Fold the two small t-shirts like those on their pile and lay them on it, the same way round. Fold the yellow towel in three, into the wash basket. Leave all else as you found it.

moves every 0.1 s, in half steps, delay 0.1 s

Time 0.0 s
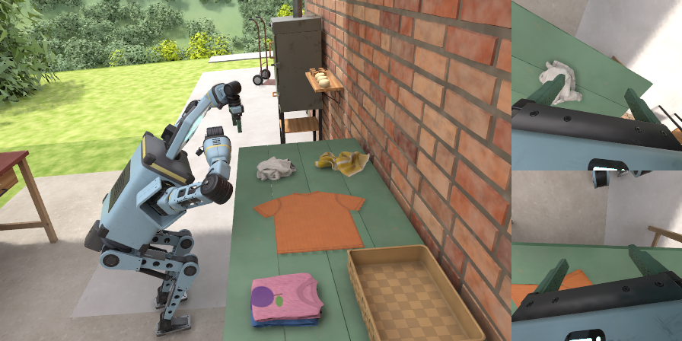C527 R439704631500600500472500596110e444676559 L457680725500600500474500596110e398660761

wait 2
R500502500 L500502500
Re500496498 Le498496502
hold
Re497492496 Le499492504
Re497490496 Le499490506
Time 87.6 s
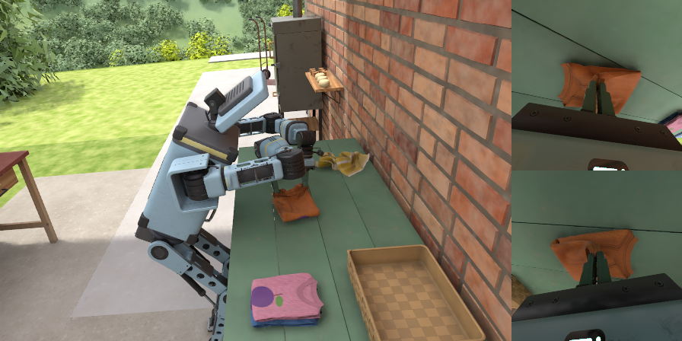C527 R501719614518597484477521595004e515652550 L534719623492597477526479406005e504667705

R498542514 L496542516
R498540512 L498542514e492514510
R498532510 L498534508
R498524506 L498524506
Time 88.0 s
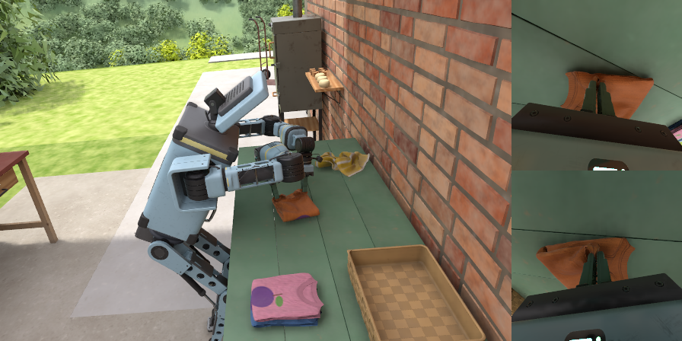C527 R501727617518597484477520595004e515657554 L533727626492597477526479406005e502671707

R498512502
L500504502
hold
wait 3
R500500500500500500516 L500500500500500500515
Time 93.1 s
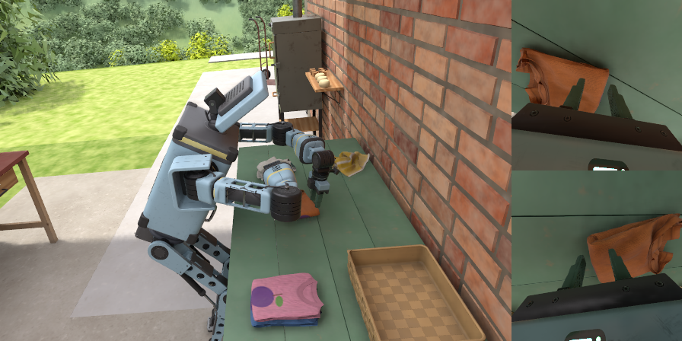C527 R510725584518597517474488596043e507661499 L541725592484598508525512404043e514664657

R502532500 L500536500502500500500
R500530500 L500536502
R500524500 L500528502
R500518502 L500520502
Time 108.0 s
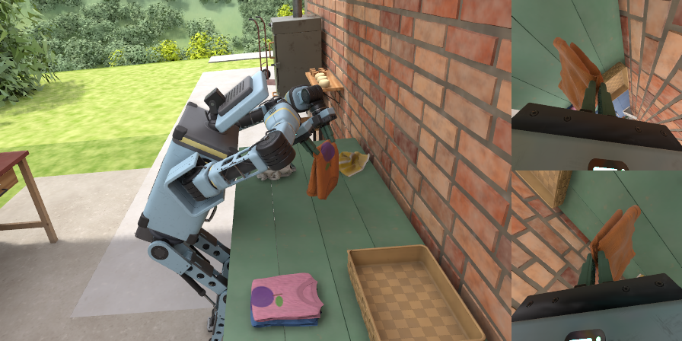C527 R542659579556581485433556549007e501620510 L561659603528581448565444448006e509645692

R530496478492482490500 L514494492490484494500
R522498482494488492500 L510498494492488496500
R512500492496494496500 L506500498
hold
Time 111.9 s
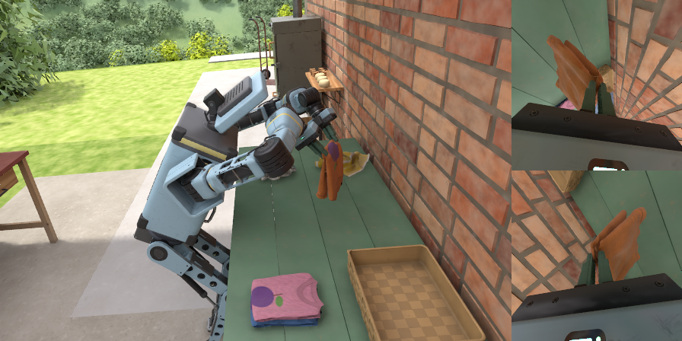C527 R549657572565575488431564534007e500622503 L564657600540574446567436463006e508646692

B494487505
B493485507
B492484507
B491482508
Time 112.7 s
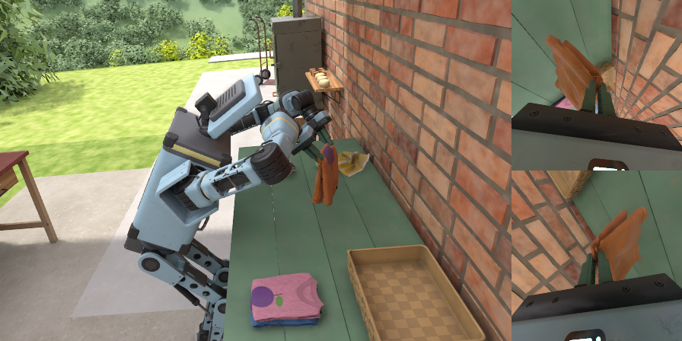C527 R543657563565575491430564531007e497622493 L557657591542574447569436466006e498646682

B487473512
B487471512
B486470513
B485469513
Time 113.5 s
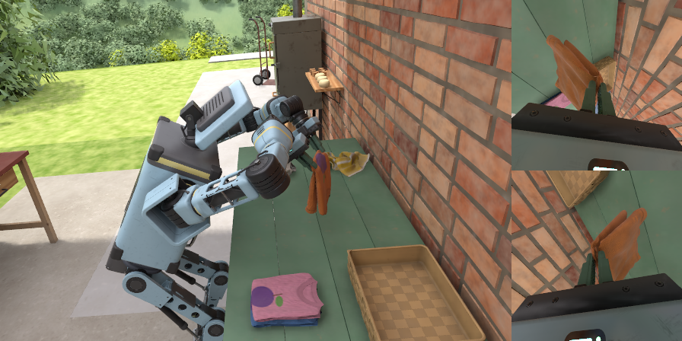C527 R535657546566575496428564525007e494622473 L547657576546574451571436471006e480646662

B483463516
B482462516
B482462517
B482461517
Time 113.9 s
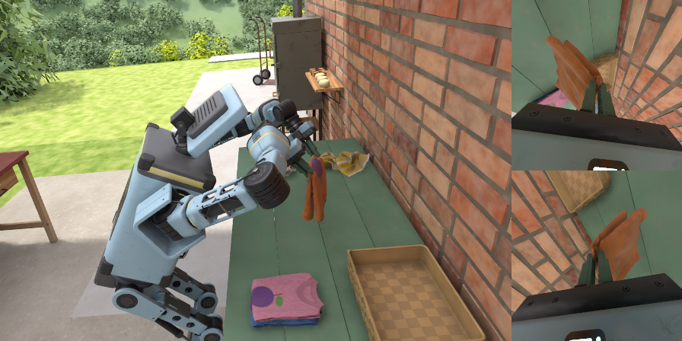C527 R530657536566575499427564522007e493622461 L540657566549574453573436475006e470646649

B481460517
B481459517
B481459517
B481459517
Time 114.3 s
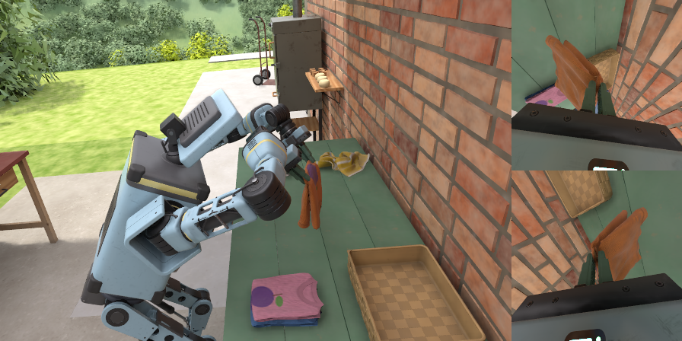C527 R525657524566575503426564518007e493622448 L534657555551574456574436478006e460646634

B481459517
B481459518
B481459518
B481459517
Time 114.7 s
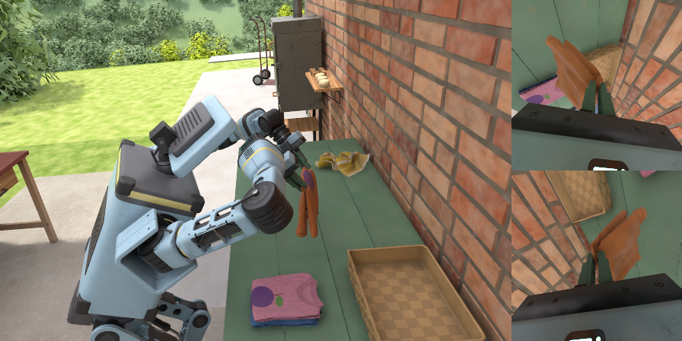C527 R522657512566575506425564514007e493622434 L529657543553574459575436482006e450646618

B481460517
B481460517
B481460517
B481460517
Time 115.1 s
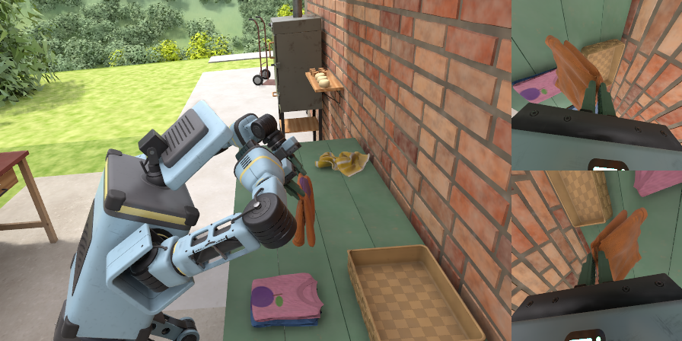C527 R518657500565575509424564510007e494622420 L524657531555574461576436486006e442646602

B482461517
B483463516
B483464515
B483464515
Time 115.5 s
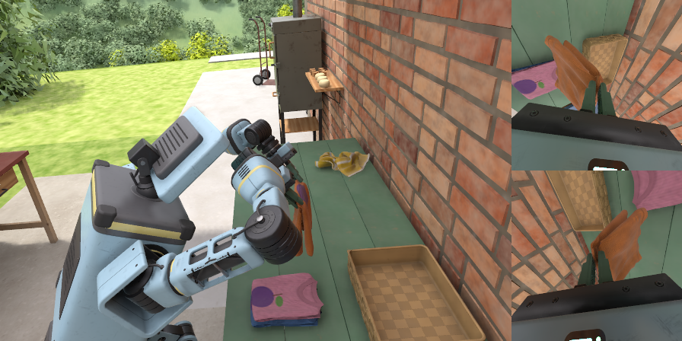C527 R516657488565575513424564506007e495622408 L520657520557574464576436490006e434646587

B483465515
B484466515
B485467514
B485468513
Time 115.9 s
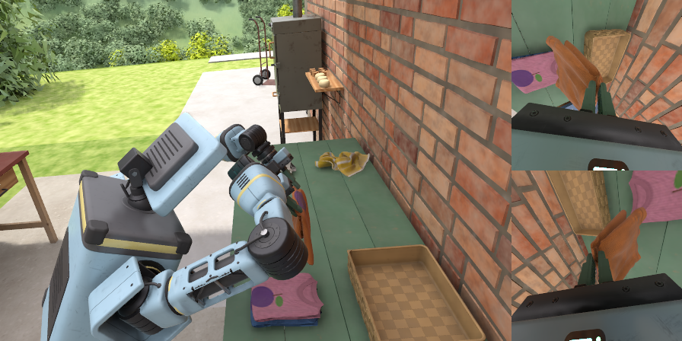C527 R514657478564575516424564503007e497622396 L516657509559574467577436494006e428646572

B486470513
B487472512
B487473512
B488475511
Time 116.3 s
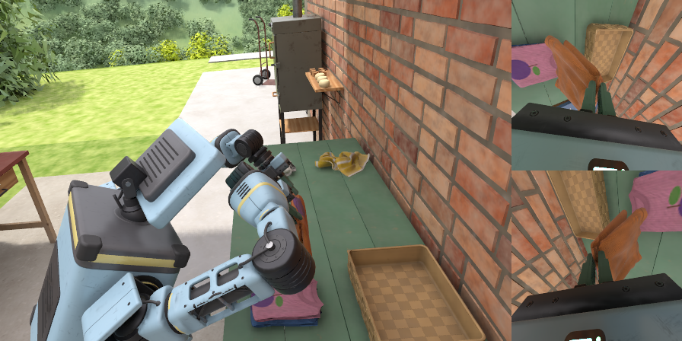C527 R513657469563575518424564500007e499622386 L514657500560574469577436496006e423646559

B489476510
B490478509
B490480509
B491482508
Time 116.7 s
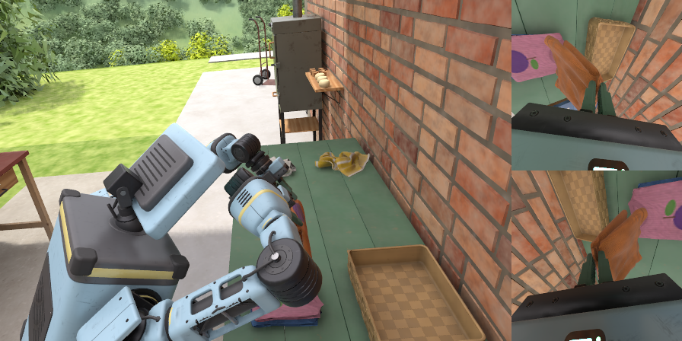C527 R512657462563575520424564497007e501622378 L513657493561574471577436499006e420646549

B492484507
B493485506
B494487505
B495489504
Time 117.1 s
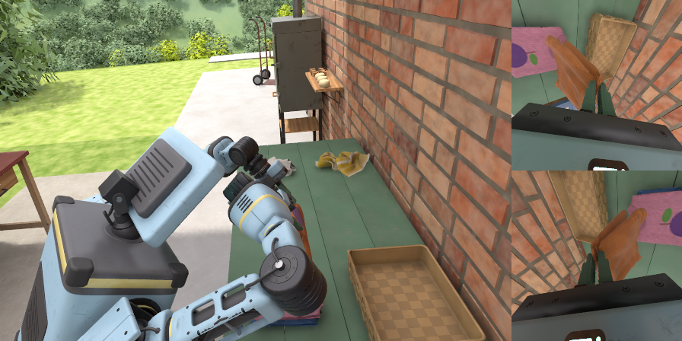C527 R512657457562575521424564496007e503622373 L512657488561574472577436500006e417646542

B496492504
B497494503
B498496502
B499497501
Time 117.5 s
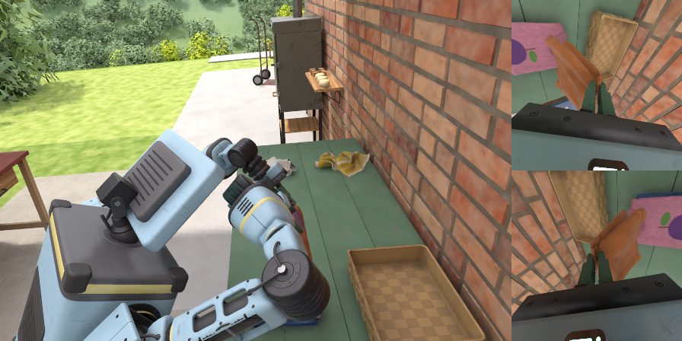C527 R512657454562575522424564495007e503622370 L511657486562574473577436501006e416646538

hold
hold
hold
hold
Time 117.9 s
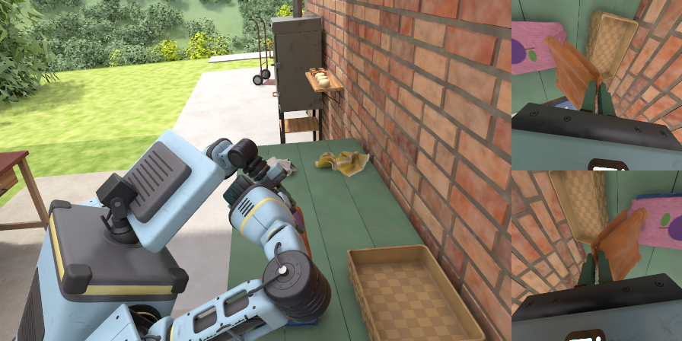C527 R512657454562575522424564495007e504622369 L511657486562574473577436501006e416646537

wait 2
L500500500
hold
E500499
E500486
E500464
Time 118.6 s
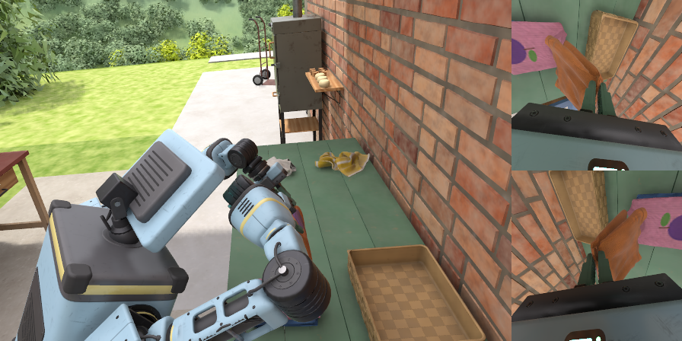C527 R512657454562575522424564495007e504622369 L511657486562574473577436501006e416646537

E500448
E500450
hold
hold
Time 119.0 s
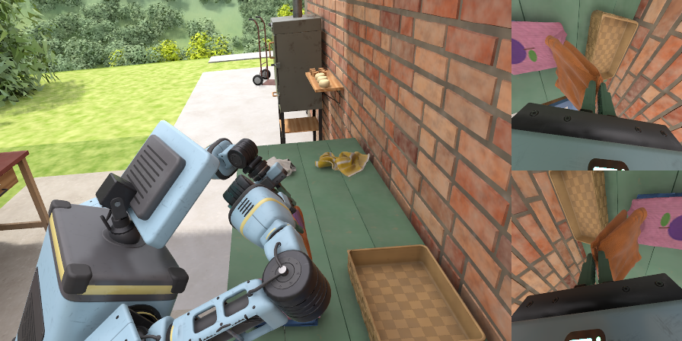C527 R512657454562575522424564495007e504622369 L511657485562574473577436501006e416646537

hold
hold
hold
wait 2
R512502500 L512502500
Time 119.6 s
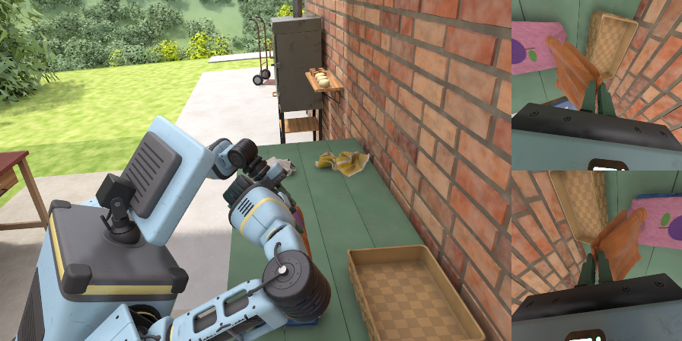C527 R512657454562575522424564495007e504622369 L511657485562574473577436501006e416646537

R526506499499500497500 L525506501499498497500
R542512499500498496500 L538512502500498496500
R549518499500498496500 L545516503501498494500
R548522498500498496500 L546522502501498494500
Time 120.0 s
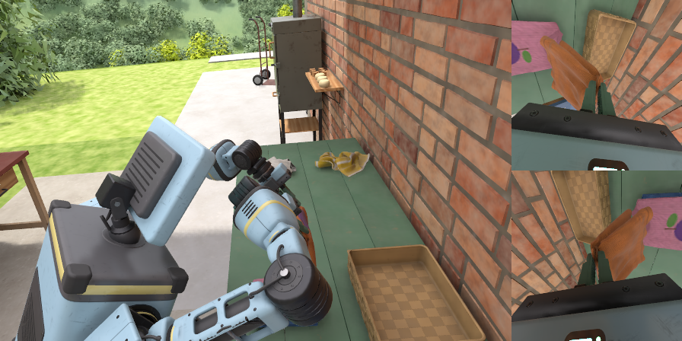C527 R517659454563574522425566495007e504624368 L516659486563573473576435502006e419647535

R542524499500498493500 L541526501500496493500
R535528500500498493500 L534526502
R530530501500498496500 L528530503500498496500
R525536501 L524536503500498496500
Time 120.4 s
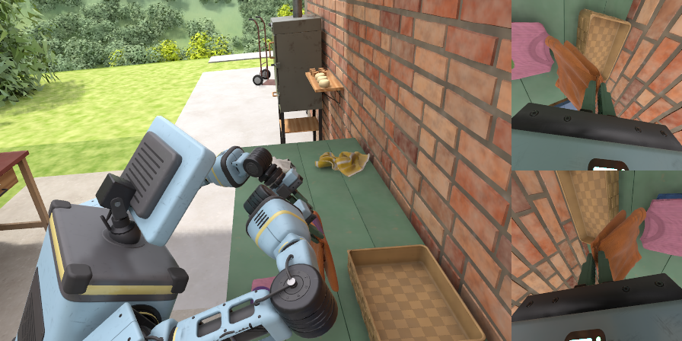C527 R526664454566572523428569494007e506628366 L525664486567570475573432503006e423651532

R522544499 L521542501
R516548500 L516548500
R510548499 L512548503e503516499
R501544498 L503544502e498516503
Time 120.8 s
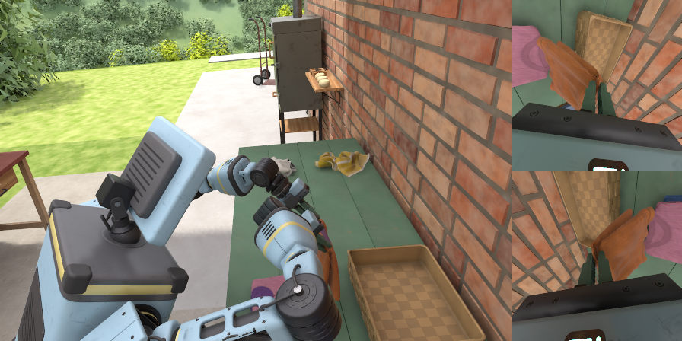C527 R531672454566571524428569494007e508633365 L529672486568569475572430503006e424656530

R492538498 L490536501501500503500
R476532497499500502500 L472534500500500504500
R462532498498500503500 L461532500
R454528498500500504500 L456528500500500504500
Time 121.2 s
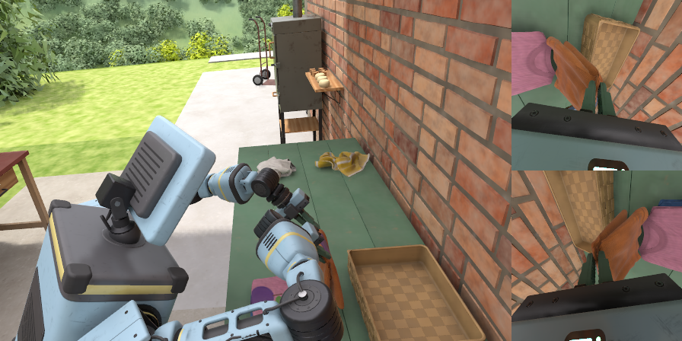C527 R529682454566572524428569494007e509637366 L528682486567570475573432503006e423659532

R454530498500500504500 L456530500
R457530498500500504500 L459530499500500504500
R461530500 L461530500
R461530500498500503500 L461530500500498504500
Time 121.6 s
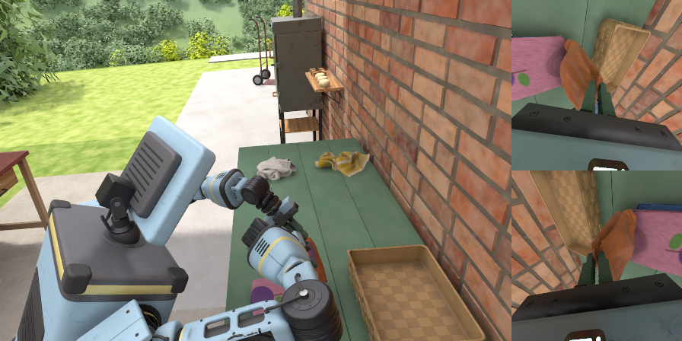C527 R519688454564573524426566494007e510639368 L518688485565572475575434503006e417663537

R461530500498500503500 L461528500
R462530498500500504500 L461528500500500504500
R462530498 L461530500
R462530498500498504500 L461530500500500504500e474508517
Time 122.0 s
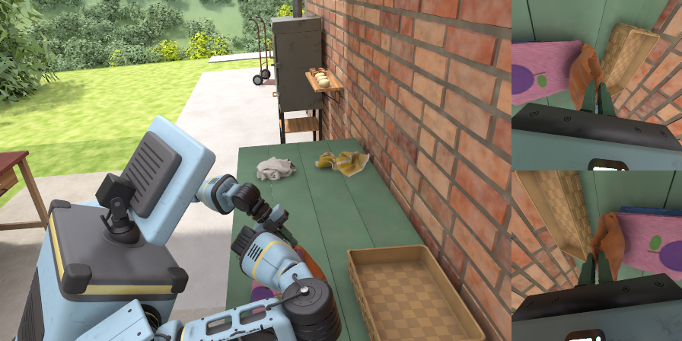C527 R511695454562575524424565494007e510642372 L510694485563574475576436503006e412666541

R459530499 L461530500e474506517
R461530500500500504500 L462530498500500504500
R461530500 L462532498
R462530498e498506527 L462530498
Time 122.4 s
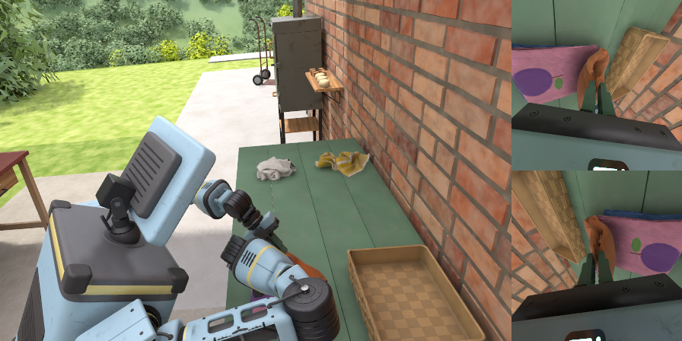C527 R503701453560577524422563494007e510645376 L501701485561575475578438503006e406668545

R462530498e495506527 L461530500
R461530500e496514530 L461530500
R462530498 L462530501
R462530498 L463530499
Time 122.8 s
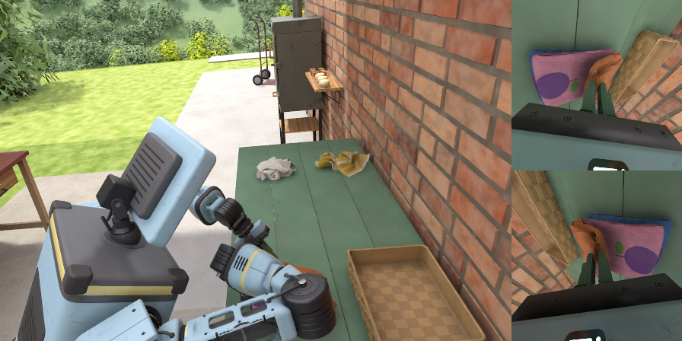C527 R494708453559577524422562494007e510647382 L493708485561576475579438503006e400672547

R462534498 L462534498
R462532498 L463530499
R462530498 L463530499
R462532498 L462532498
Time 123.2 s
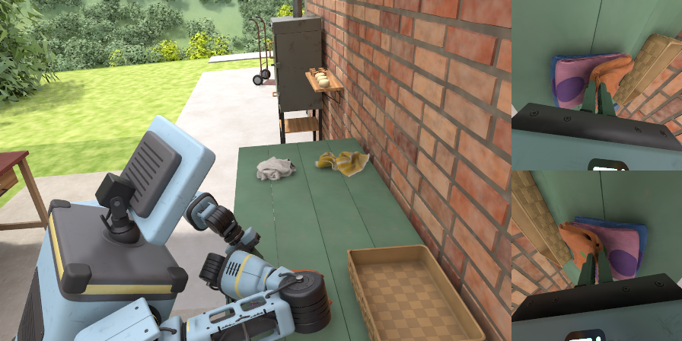C527 R486714453559577524422562494007e508652389 L485714484561575475578438503006e393675549

R463530499 L463530499
R470524499 L470526499
R478518498e494498522 L479518499
R489510498 L488508500
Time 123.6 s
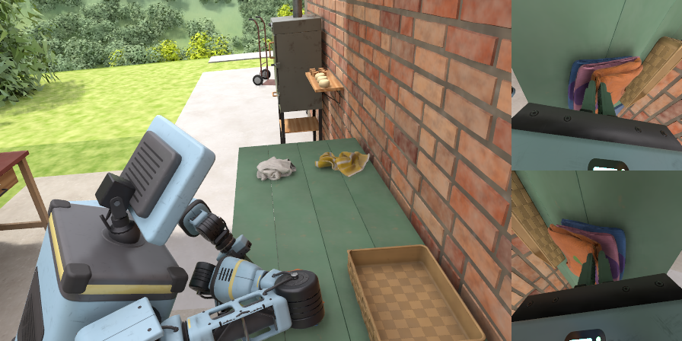C527 R478720452559577524422562494007e506657396 L477721484561575475578438503006e387679551

hold
R500500500 L500500500
hold
hold
hold
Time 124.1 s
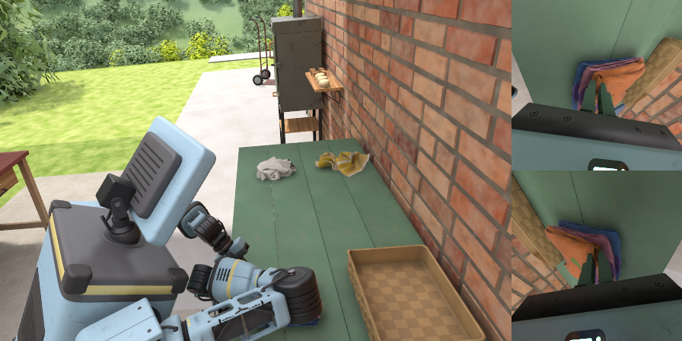C527 R477722452559577524422562494007e505656398 L476722484561575475578438503006e386680551

R500500500499500502513 L500500500500500500514
hold
hold
hold
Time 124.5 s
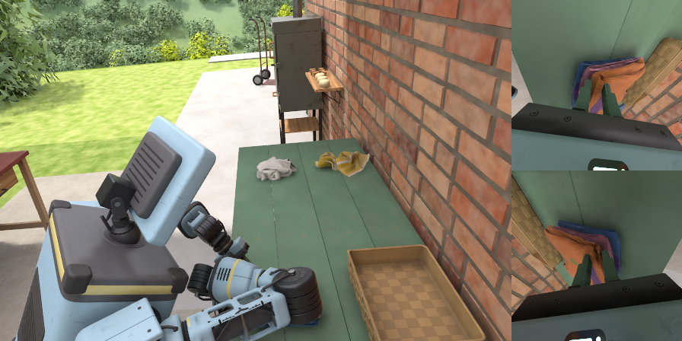C527 R477722452559577523421562493020e505656398 L476722484561575475578438503020e386680551

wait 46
R500500500500500500514 L500500500500500500514
hold
hold
hold
hold
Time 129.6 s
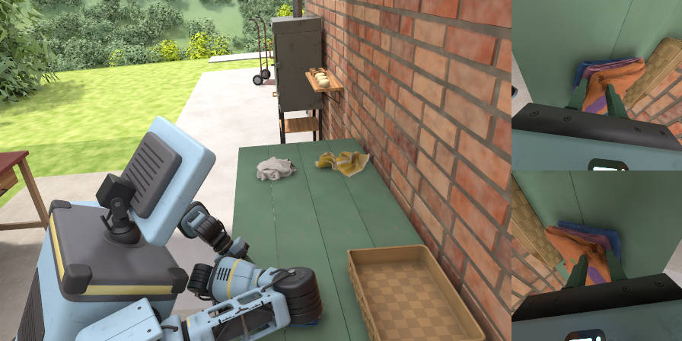C527 R477722452559577523421562493034e505656398 L476722484561575475578438503034e386680551

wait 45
R494498499 L495498501501500503500
R483494497500500504500 L485494502500500504500
R475488492501500510500 L474488508499500509500
R468482483500500516500 L467482516500500516500
R473472479499500521503 L473472519500500523503
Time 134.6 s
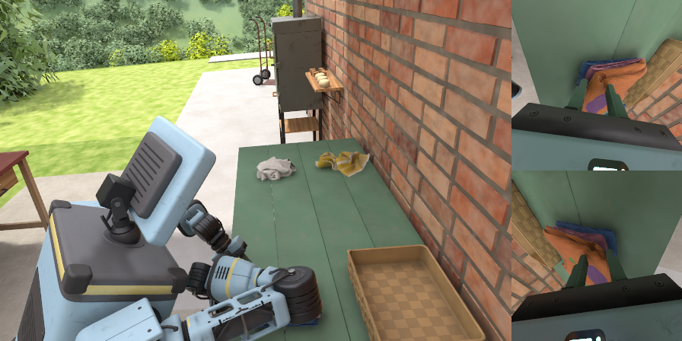C527 R475721452557579523420560493034e505656398 L473721484559577475580440503034e385678552

R484460479499500525500 L483460520500500528500
R494452478499500530500 L493452519499500530500e522450502
R499450478500500531500 L497448521499500530500
R499454478500502528503 L497452521500498528503
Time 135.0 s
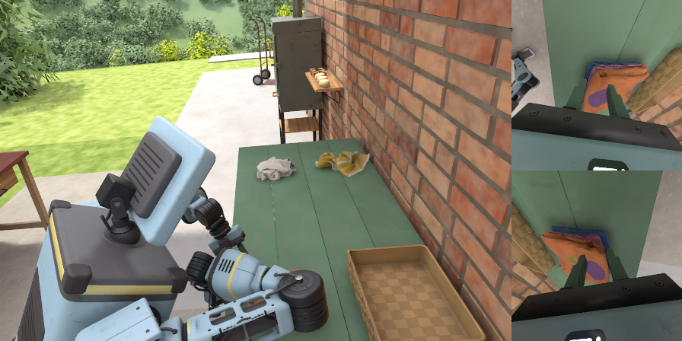C527 R470714447543587523411546493037e509652388 L468714489545586475589455504037e386669553

R500466477500508523500 L497464521500494523500
R504476474500514516500 L500476523502490515500
R509482473498522511500 L502482524504486509500
R512484472498524508503 L503484527505482508503
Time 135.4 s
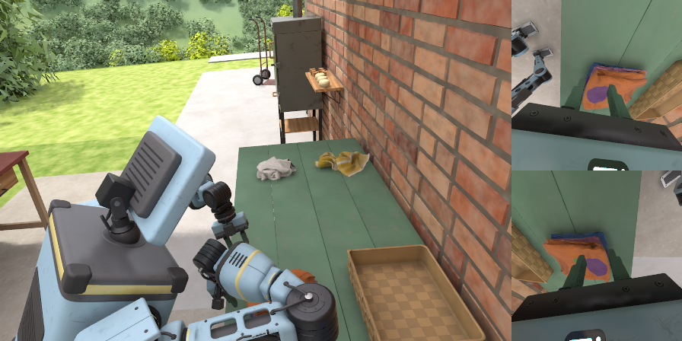C527 R470704442526594521404527498040e511650376 L468704494528593476596473507040e391663552

R517486471499526506500 L503486527506480506500
R523486469499526506500 L505488526504482505500
R527488470497526505500 L507488527504482505500
R533490468497526505500 L506488529505482508500
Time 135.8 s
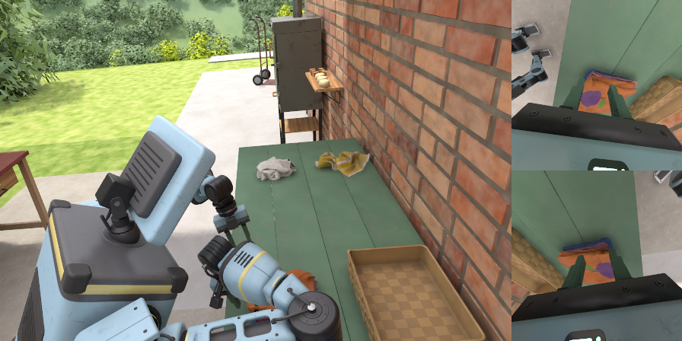C527 R474701435524596515404522516043e511648369 L469701500526595483595477520043e391660552

R537490466499526506500 L506490529505482508500
R542490464499526506503 L509490528504482505504
R545492464497526505500 L510492529504482505500
R548494463497526505505 L512492530506482506500
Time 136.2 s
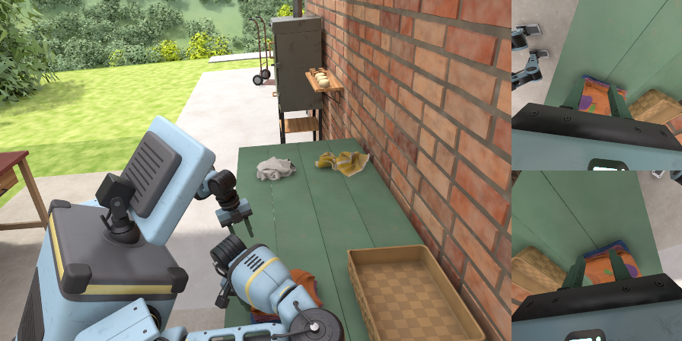C527 R482699428523597509408518535043e511649358 L470699506523597490593481532046e392657552

R552494463499524506500 L511494532506482506500
R556496461499524506500 L514494531504482505500e509486496
R560498459499526506500e485502442 L514498531503482507500e509488496
R555498463498524503500 L513498529504484505503e513488494
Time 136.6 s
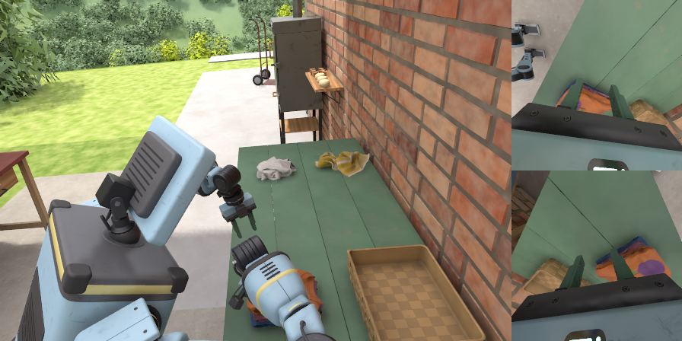C527 R493698420519598504415515551048e509650346 L473697513520598496589484543047e394655551

R545498471498518503500 L512498523504486505500e513492494
R527500481499510502500 L507500516
R512500491
hold
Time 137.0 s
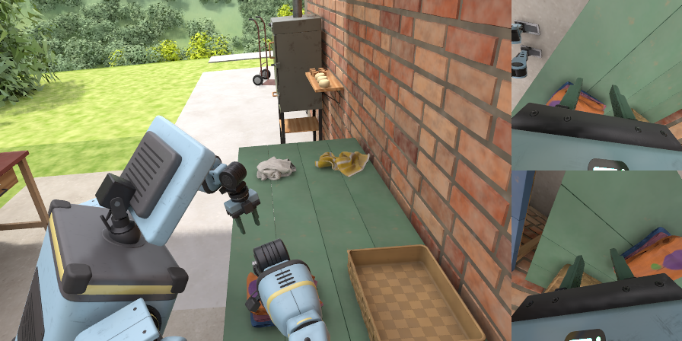C527 R502697414517599500423513562048e507650338 L475697518517599500584486552050e396654550

hold
hold
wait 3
B500501500
B501503499
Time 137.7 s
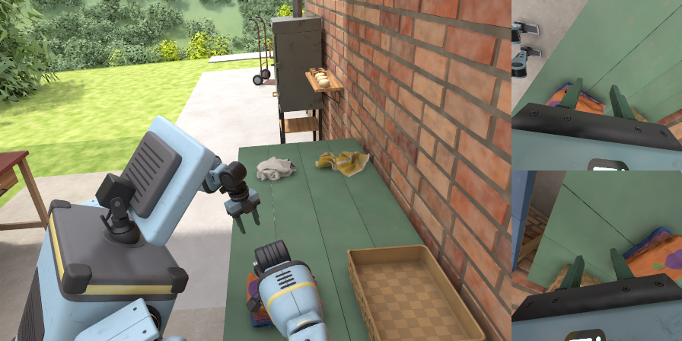C527 R503697413517599500423513562048e507650338 L475697518517599500584486551050e396654550

L499500502500498500500 B502504499
B502505499
B502507498
B502508497
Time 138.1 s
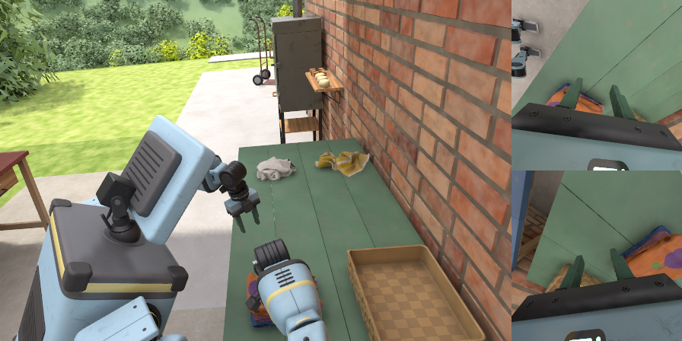C527 R502697415517599500423513562048e506650339 L475697520517599500584486552050e396654552

B503509497
B504511498
B504512497
B504513496
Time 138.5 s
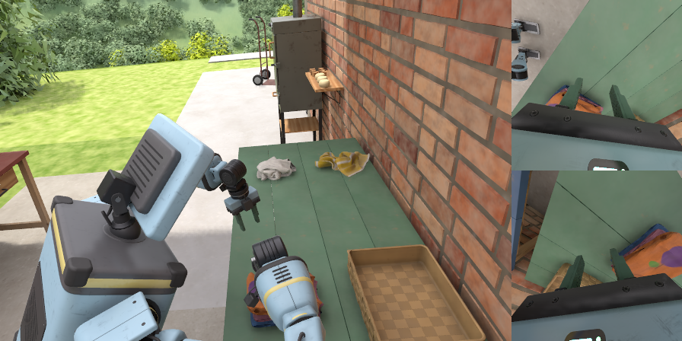C527 R501697417517599500423513563048e505650342 L475697522517599500585485551050e396654556

B505515496
B505516496
B505517496
B506518495
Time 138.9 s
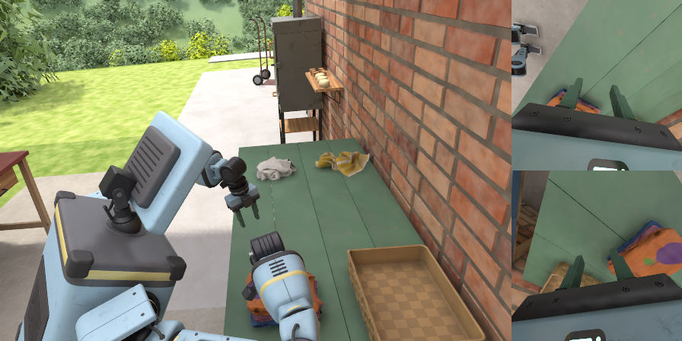C527 R500697423517599500424513564048e502650347 L475697528517599500585485550050e397654562

B507520495
B507521494
B507522494
B507523494
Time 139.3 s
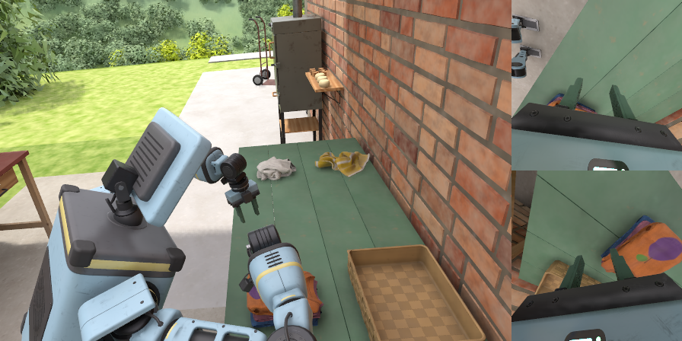C527 R498697430517599500425513565048e500650354 L475697535517599500586486549050e397654570

B508524494
B509525493
B509526493
B509527493
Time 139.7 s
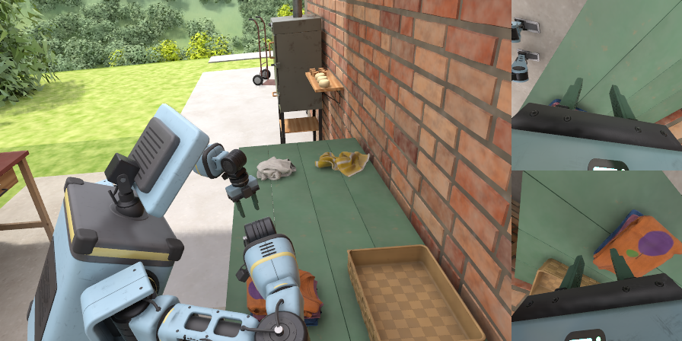C527 R496697438517599499426513566048e496650362 L475697544517599499587485547050e398654581

B509528492
B509529492
B510531492
B511532492
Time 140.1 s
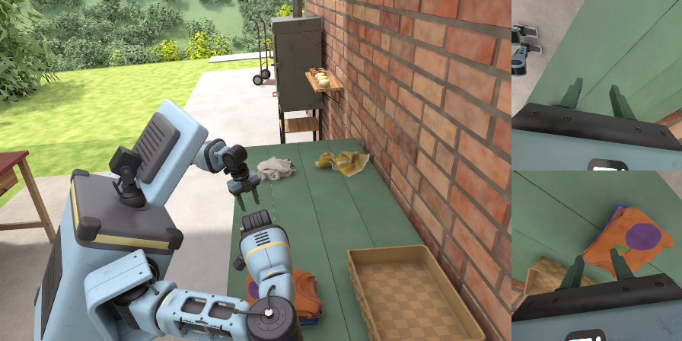C527 R494697448517599499428513568048e492650372 L475697554517599499588486545050e399654593

B511532491
B511532491
B511534491
B511535491
